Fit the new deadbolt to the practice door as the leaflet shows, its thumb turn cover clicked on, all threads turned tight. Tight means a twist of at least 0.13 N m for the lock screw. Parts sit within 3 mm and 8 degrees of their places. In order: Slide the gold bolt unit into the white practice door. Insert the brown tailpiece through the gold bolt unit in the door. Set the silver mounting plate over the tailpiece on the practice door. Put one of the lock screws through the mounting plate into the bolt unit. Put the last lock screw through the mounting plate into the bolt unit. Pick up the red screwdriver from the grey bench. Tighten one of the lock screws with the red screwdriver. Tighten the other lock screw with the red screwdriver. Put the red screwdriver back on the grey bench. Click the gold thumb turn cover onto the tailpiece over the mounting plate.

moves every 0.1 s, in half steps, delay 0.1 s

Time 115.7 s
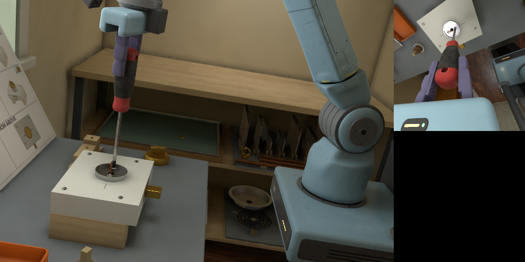C519 R479541425496600501530500595031e542482478

R509506494499594497500
R511506490498600499500
R509506489498604499500
R506506487498606499500
R504506486498608499500
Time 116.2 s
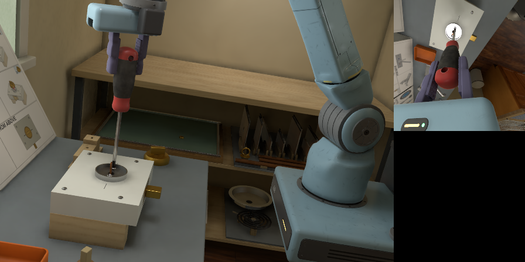C519 R481541424498600503590501545031e545481473

R502506485498608499500
R498506485498608499500
R495506485499608497500
R494506487498608499500
R491506488498610499500
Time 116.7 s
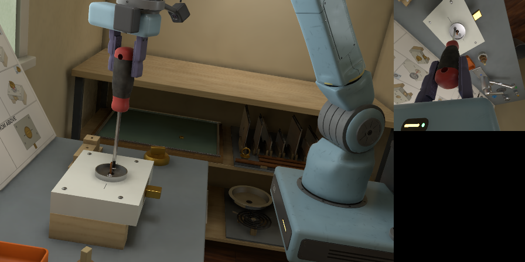C519 R481541420501600503586500448031e546483467

R489506491499608497500
R488508493499608497500
R488508497498608499500
R487508499499608497500
R486508501499610497500
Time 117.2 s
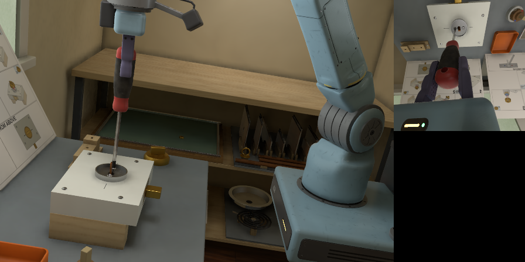C519 R479541418502600500503499400031e546484462

R486508503499610497500
R489508507499608497500
R490508508499606497500
R494508510501608498500
R495508511499610497500
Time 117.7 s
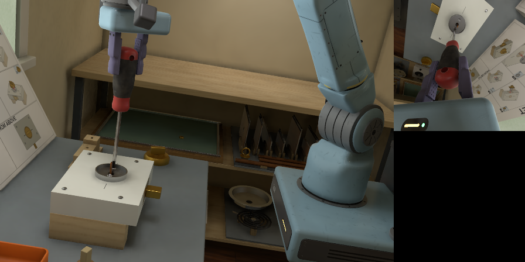C519 R475541419501600496417499444031e547485458

R497508512499610497500
R500508512499610497500
R501508510501588498500
R502508504501544498500
R502508501499516497500
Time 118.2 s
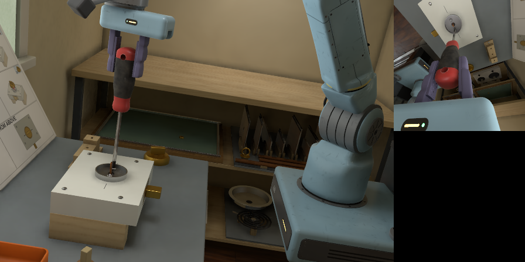C519 R474541423498600497406499535031e551484454

hold
hold
R501498498501498498500
R501492498501490498500
R501490494500454500500
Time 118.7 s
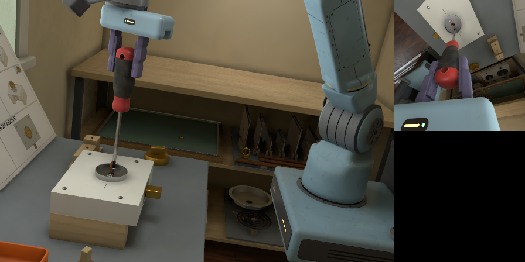C519 R474541423498600497409499541031e552484454

R499494490500416500500
R498498487500398500500
R501500487500394500500
R507500488502396501500
R509500489502396501500
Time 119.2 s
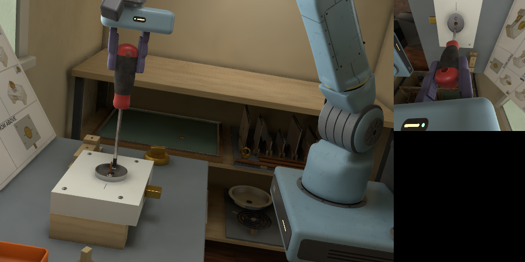C519 R475540420501600496405500468031e548485457

R511500490500394500500
R511500493500394500500
R512500496502394501500
R513500498502394501500
R513500501502394501500
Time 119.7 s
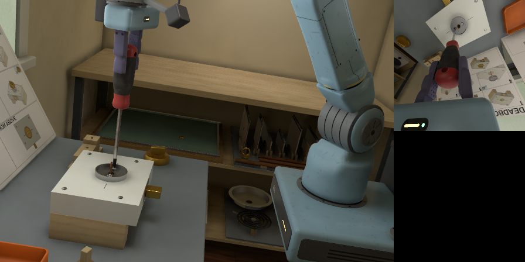C519 R477540418503600499475500403031e546485461

R514498504502396501500
R513498506500396500500
R512500507500392500500
R508500510502396501500
R507500511502396501500
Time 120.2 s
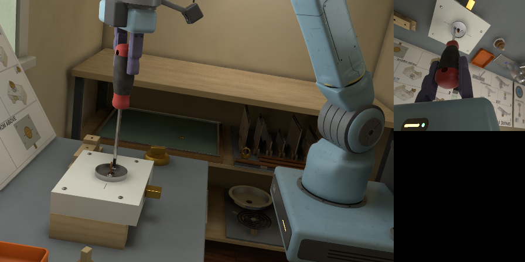C519 R481540419502600502569500428031e546483465

R503500514502394501500
R501500514500394500500
R499500513500394500500
R496500514502394501500
R493500512502394501500
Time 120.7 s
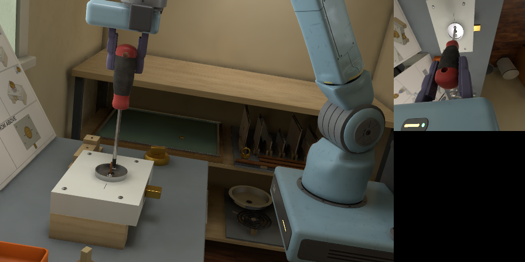C519 R482540422499600503598500519031e546481471

R489498510500396500500
R490500508500396500500
R490500505500402500500
R493502503500438500500
R496504502500478500500
